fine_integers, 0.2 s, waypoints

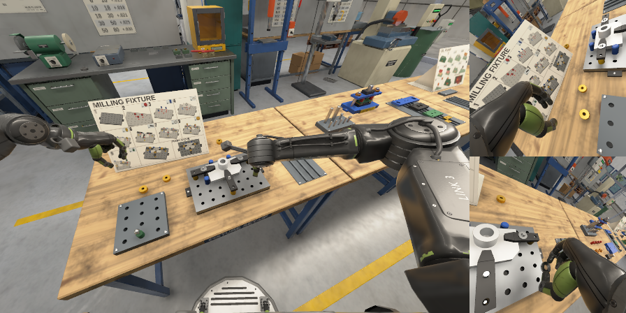R 491 -94 98, 1 -1 -100, 93 -36 1, 10, tips 17 29 107, 18 63 109, 6 45 65, -10 42 58, -21 41 52. L 488 403 161, -1 0 -100, -91 42 1, 29, tips 15 -25 124, 23 -69 125, 6 -69 126, -10 -40 66, -21 -39 60. Base. Head -1 46. Camera 104 1 572, 69 -1 -72, -2 -100 0
49082,-9355,9769,25795,17745,96,1009,1731,2866,10717,1814,6268,10894,635,4482,6490,-974,4205,5787,-2124,4089,5243,48773,40309,16099,16911,-26380,-23,2908,1508,-2485,12410,2349,-6868,12505,637,-6919,12553,-972,-4005,6573,-2135,-3896,5976,0,0,0,-177,8042

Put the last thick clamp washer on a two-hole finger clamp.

48073,-4412,10467,26610,16483,64,0,1734,3140,10572,1906,5685,10625,637,4484,6480,-982,4218,5772,-2171,4086,5299,48772,40288,16139,16921,-26394,-24,2909,1523,-2492,12412,2347,-6919,12511,638,-6911,12549,-972,-4005,6580,-2115,-3899,5986,-5,3,1,-179,8041
